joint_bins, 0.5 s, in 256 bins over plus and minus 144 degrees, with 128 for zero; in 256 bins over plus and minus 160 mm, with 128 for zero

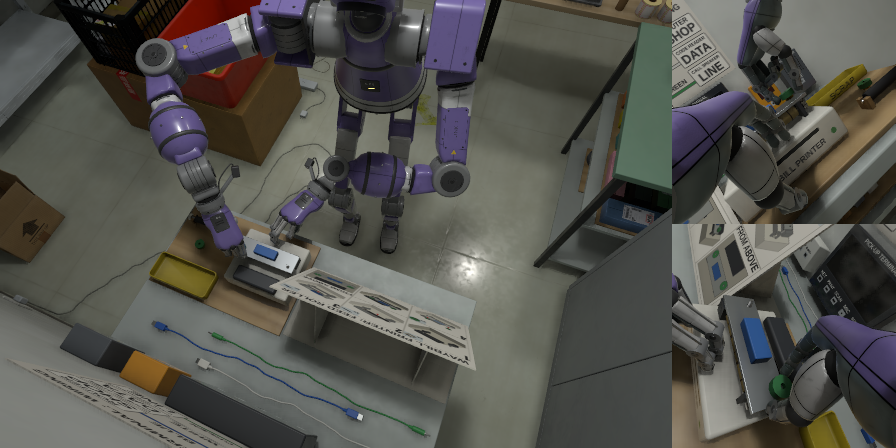R joints 109 66 -99 104 82 -40 2, 526 -240 107, 0 -1 -100, 80 61 -1, 19, tips 15 23 124, 15 71 126, 6 44 72, -10 40 64. L joints 60 14 -79 108 -22 -61 65, 446 -152 52, 45 -27 -85, -73 44 -52, 60, tips 15 -9 124, 24 -85 126, 6 -85 125, -10 -40 66. Torso joints 432. Base. Camera 887 151 1086, -43 -15 -89, -22 97 -6

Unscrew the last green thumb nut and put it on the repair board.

124 123 132 137 96 104 189 50 128 128 128 128 127 129 128 128 128 128 128 129 128 128 128 128 128 128 128 121 128 128 128 128 128 128 128 128 128 128 128 128 128 128 128 128
